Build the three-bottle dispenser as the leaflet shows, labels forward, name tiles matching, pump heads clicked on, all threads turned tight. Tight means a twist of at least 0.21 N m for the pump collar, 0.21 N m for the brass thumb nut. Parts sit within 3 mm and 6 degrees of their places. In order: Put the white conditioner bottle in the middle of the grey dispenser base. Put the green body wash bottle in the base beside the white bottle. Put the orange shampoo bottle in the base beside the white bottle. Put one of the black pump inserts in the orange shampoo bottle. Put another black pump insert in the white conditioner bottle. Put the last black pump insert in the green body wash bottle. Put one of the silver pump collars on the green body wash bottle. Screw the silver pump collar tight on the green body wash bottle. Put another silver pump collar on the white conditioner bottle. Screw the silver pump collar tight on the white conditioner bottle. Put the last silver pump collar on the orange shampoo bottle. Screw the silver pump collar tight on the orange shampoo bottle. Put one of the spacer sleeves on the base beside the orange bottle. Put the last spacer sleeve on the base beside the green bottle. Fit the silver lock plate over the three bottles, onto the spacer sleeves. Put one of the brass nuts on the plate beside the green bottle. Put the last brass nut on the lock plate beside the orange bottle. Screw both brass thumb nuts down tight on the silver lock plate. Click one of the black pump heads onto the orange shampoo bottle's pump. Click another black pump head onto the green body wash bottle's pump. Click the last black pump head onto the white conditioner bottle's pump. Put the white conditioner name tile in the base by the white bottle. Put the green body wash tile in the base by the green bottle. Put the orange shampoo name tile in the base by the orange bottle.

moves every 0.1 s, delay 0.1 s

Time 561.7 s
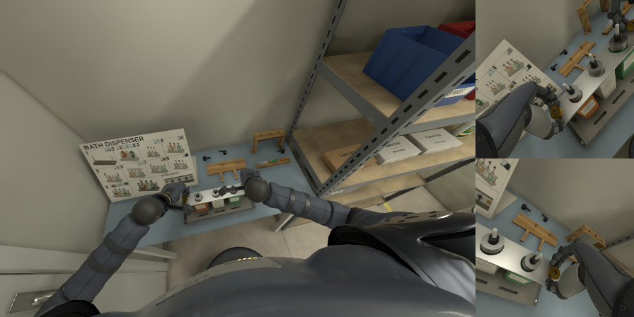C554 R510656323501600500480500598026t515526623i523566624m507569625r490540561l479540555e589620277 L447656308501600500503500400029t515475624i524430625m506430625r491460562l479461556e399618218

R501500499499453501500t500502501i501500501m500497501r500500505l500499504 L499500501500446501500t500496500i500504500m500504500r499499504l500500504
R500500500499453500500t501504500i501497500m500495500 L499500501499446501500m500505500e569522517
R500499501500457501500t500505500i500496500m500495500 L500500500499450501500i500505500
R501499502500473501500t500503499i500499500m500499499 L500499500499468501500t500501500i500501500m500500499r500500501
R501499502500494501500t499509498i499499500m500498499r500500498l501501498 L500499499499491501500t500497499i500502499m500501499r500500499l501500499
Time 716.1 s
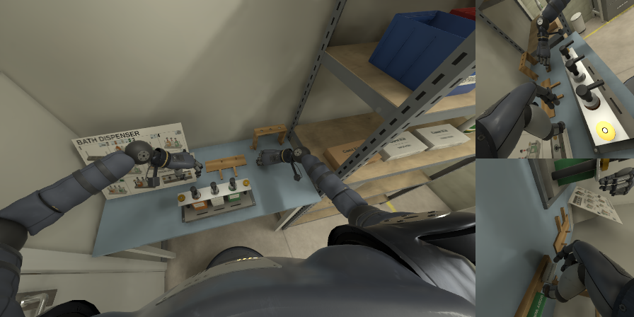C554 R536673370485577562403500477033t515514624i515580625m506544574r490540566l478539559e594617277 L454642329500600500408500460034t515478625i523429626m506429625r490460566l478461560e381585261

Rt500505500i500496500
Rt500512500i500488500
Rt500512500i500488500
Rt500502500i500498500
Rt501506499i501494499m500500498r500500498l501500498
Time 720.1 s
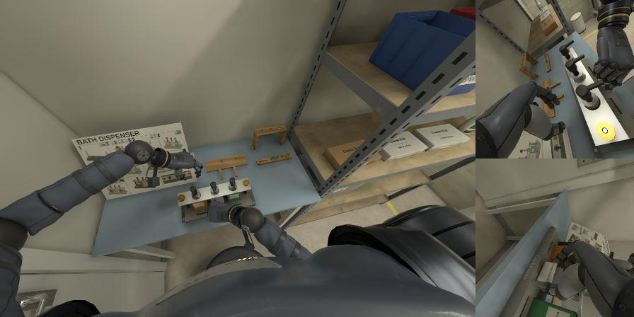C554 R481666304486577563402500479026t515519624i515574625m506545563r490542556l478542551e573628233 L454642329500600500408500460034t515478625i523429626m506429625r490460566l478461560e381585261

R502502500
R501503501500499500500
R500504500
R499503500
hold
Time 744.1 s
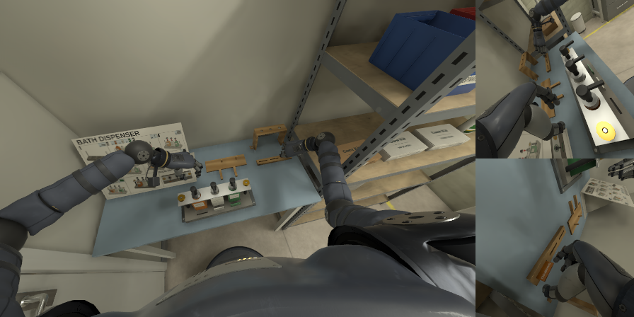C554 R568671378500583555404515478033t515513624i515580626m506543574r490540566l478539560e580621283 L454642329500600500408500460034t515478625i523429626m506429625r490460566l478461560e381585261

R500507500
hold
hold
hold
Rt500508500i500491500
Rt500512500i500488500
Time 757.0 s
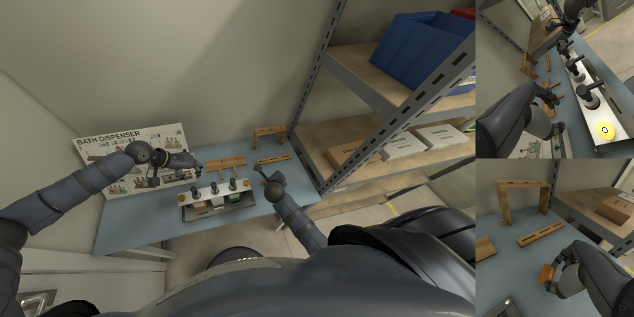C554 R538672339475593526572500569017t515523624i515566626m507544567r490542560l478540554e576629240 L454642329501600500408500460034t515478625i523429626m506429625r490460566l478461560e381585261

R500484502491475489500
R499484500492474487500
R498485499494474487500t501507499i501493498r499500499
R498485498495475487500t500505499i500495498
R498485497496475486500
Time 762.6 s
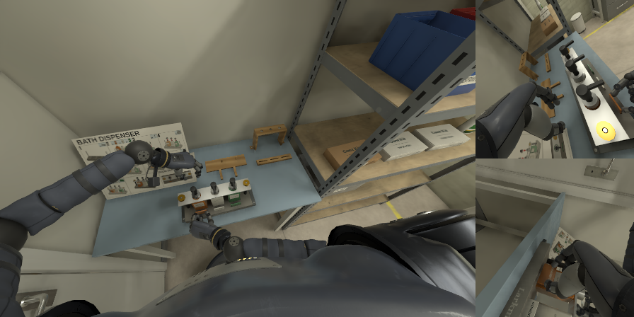C554 R463667296477548584403497476017t515523625i515566626m507544567r490541559l479540554e576629258 L454642329500600500408500460034t515478625i523429626m506429625r490460566l478461560e381585261

hold
hold
R501500499
R501501499
R501502500
R500502500
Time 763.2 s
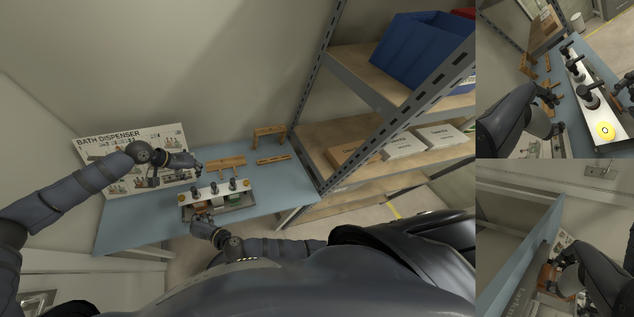C554 R463668296477549584403497476017t515523625i515566626m507544567r490541559l479540554e576629258 L454642329500600500408500460034t515478625i523429626m506429625r490460566l478461560e381585261

R500503500
R500503500
R500502500
hold
hold
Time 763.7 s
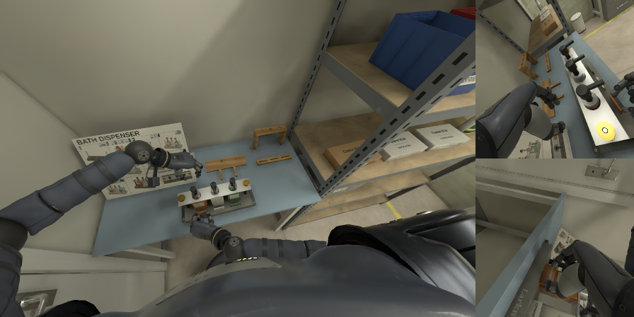C554 R463669296477549584403497476017t515523625i515566626m507544567r490541559l479540554e576629257 L454642329500600500408500460034t515478625i523429626m506429625r490460566l478461560e381585261

R500502500
R500504500
R500505499
R500504499
R500502500
hold
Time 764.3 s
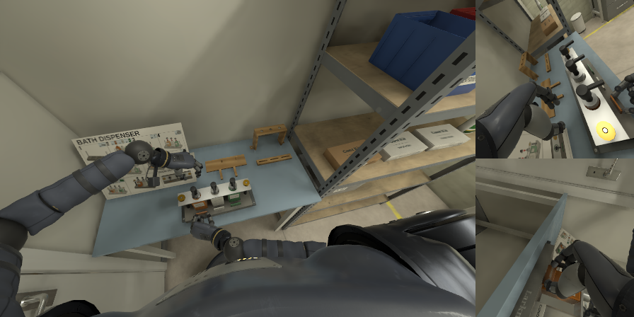C554 R463671296477549584403497476017t515523625i515566626m507544567r490541559l479540554e575630256 L454642329500600500408500460034t515478625i523429626m506429625r490460566l478461560e381585261

hold
Rt500504499i500497499m500500501r500500501l500500501
Rt501499500i500503500m499500502r500500502l500500502
Rt500493500i499511500r500500504
Rt500491500i500513500m500500502r500500504l500500502
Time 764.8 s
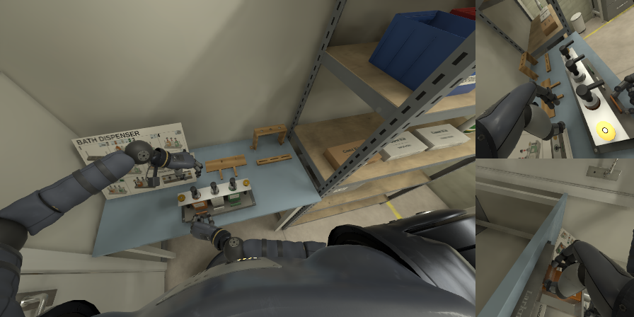C554 R463671296477549584403497476017t515523624i515567626m507544568r490541560l478540555e575630256 L454642329500600500408500460034t515478625i523429626m506429625r490460566l478461560e381585261

Rm500500502
Rm500500505r500500502l500500502
hold
Rr500499501
R500492500499501500500m500500501r500499501l501500501 L500493500
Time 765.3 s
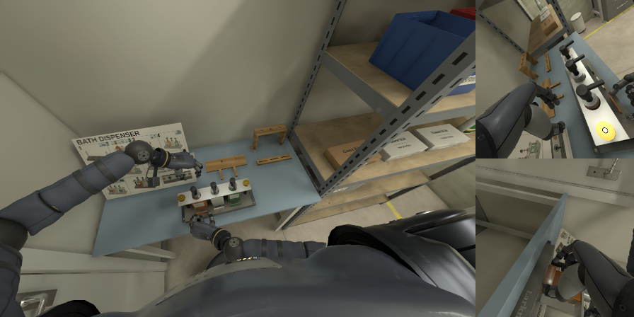C554 R463671296477549584403497476032t515514624i515579626m506544573r490541565l478540558e575630256 L454642329500600500408500460034t515478625i523429626m506429625r490460566l478461560e381585261

R501476499497501499500 L500481500
R501460499494501498500 L500469500
R500451499489502497500l500499501e498496527 L501462500
R501446500486502497500e492497530 L501460500
R503444501485502496500 L500461501
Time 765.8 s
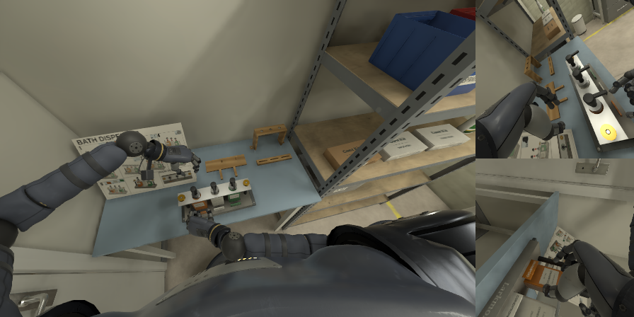C554 R464656296481557580402497478032t515514624i515580626m506544574r490540566l479540559e576628264 L454630329500600500408500460034t515478625i523429626m506429625r490460566l478461560e379581262

R511446505484503496500 L499465501
R522451511484503496500 L500469500
R533461518484502496500 L501479500
R542472524484503497500 L501491500
R547480528484503497500
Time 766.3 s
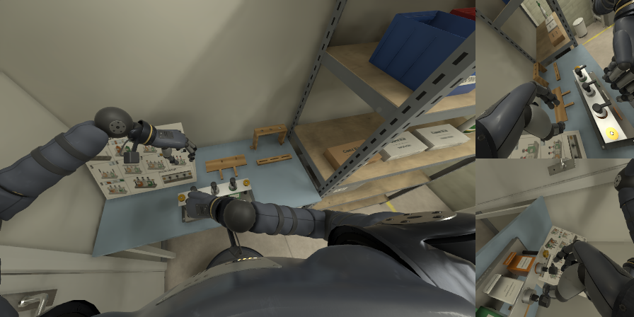C554 R473629299488579560402498482032t515514624i515580626m506544574r490540566l478539559e574625279 L454613329501600500408500460034t515478625i523429626m506429625r490460566l478461560e378574264

R549485530484503497500
R549486530484504497500
R549486529484504497500
R548486529484503497500
R548487530484503498500
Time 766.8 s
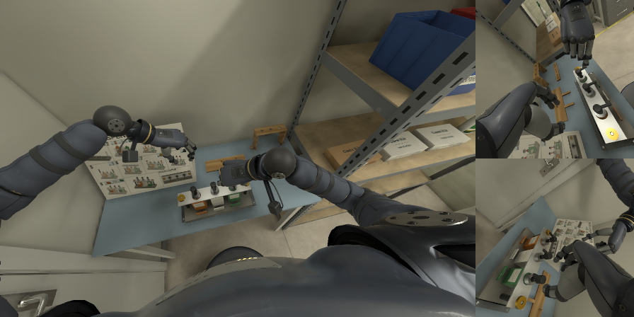C554 R500621313495594534401499488032t515514624i515580626m506544574r490540566l478539559e595610289 L454612329501600500408500460034t515478625i523429626m506429625r490460566l478461560e378574264

R547487529484503498500
R545488526485503498500
R540489523487502499500
R533491519489502499500
R522494513492501499500
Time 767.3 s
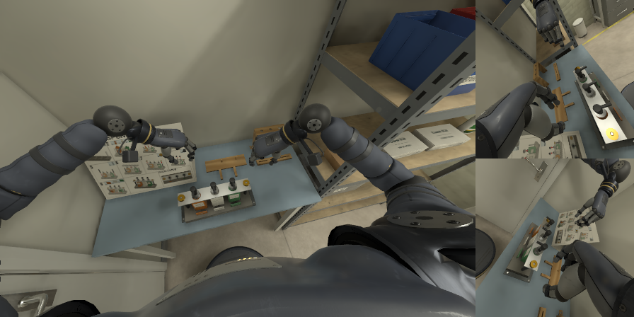C554 R525614327498600507400499493032t515514624i515580626m506544574r490540566l478539559e612594290 L454612329501600500408500460034t515478625i523429626m506429625r490460566l478461560e377574264

R509497506
hold
hold
R500500499
hold
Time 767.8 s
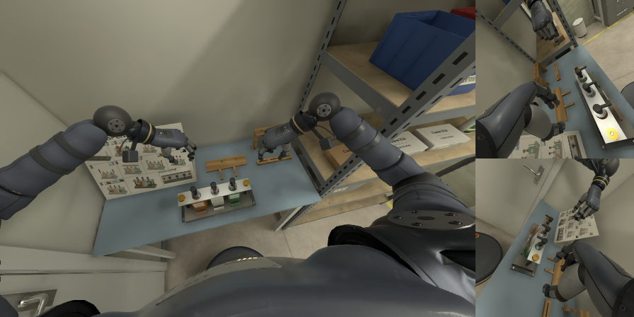C554 R531613330499600500400499494032t515514624i515580626m506544574r490540566l478539559e614591291 L454612329500600500408500460034t515478625i523429626m506429625r490460566l478461560e378574264

hold
hold
hold
hold
hold
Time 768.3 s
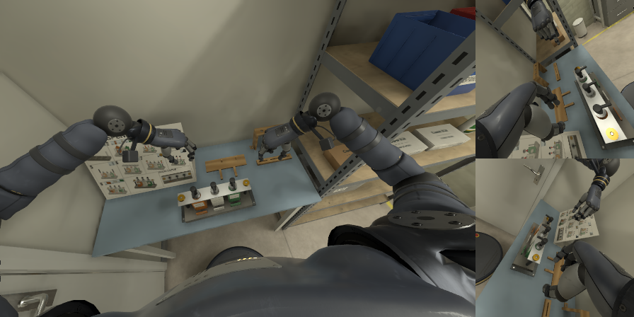C554 R531613330499600500400499494032t515514624i515580626m506544574r490540566l478539559e614591290 L454612329500600500408500460034t515478625i523429626m506429625r490460566l478461560e377574264

hold
hold
hold
hold
hold
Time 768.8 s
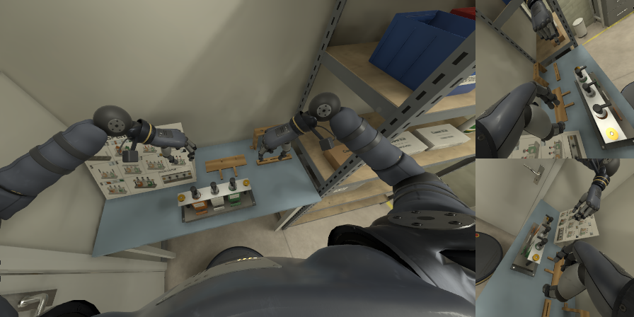C554 R531613330499600500400499494032t515514624i515580626m506544574r490540566l478539559e614591290 L454612329500600500408500460034t515478625i523429626m506429625r490460566l478461560e378574264

done
